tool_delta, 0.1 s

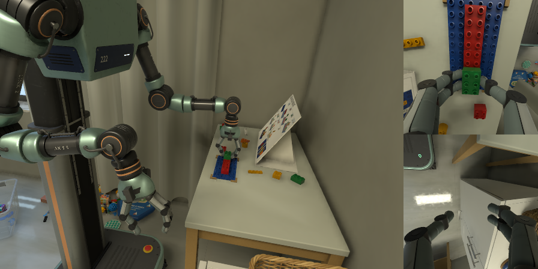R -103 464 463, 32 93 -15, 94 -33 -7, 62, tips 0 -40 146, 12 39 147, -12 39 147. L 152 524 991, 1 100 0, -98 1 18, 25, tips 0 22 145, 12 -20 146, -12 -20 146. Base. Camera 569, 2 40 92, 100 -6 0

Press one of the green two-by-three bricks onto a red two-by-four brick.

R500500500t500500500i500500500m500500500 L500501500500500500487t500499500i500501500m500501500 B500500500
